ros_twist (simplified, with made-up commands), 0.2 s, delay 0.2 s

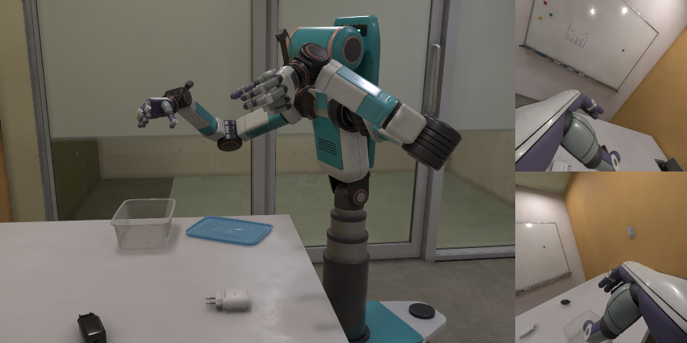R 618 -79 282, 5 88 -46, 93 12 34, 62, tips 15 9 122, 21 85 123, 4 86 123, -12 87 120, -28 89 104. L 554 452 404, 93 -10 -36, -10 -100 2, 69, tips 15 -6 122, 23 -90 123, 6 -89 123, -9 -31 78, -18 -32 70. Camera 905 1391 516, -37 -90 -25, -93 38 0

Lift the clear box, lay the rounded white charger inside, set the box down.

right_twist: {linear: {x: -0.003, y: 0.076, z: -0.127}, angular: {x: -0.99, y: -0.80, z: 0.30}}
right_gripper: {position: 0.043}
right_thumb: {thumb_x: 0.000, thumb_y: 0.018, thumb_z: 0.000}
right_index: {index_x: 0.000, index_y: -0.007, index_z: 0.000}
right_middle: {middle_x: 0.000, middle_y: -0.014, middle_z: 0.000}
right_ring: {ring_x: 0.000, ring_y: 0.000, ring_z: 0.000}
right_little: {little_x: -0.001, little_y: -0.017, little_z: 0.004}
left_twist: {linear: {x: 0.014, y: 0.088, z: -0.249}, angular: {x: 0.15, y: 0.55, z: -0.09}}
left_gripper: {position: 0.055}
left_thumb: {thumb_x: 0.003, thumb_y: -0.052, thumb_z: -0.002}
left_index: {index_x: 0.000, index_y: 0.023, index_z: 0.006}
left_middle: {middle_x: -0.003, middle_y: 0.030, middle_z: -0.002}
left_ring: {ring_x: 0.001, ring_y: 0.001, ring_z: -0.011}
left_little: {little_x: 0.001, little_y: 0.000, little_z: -0.008}
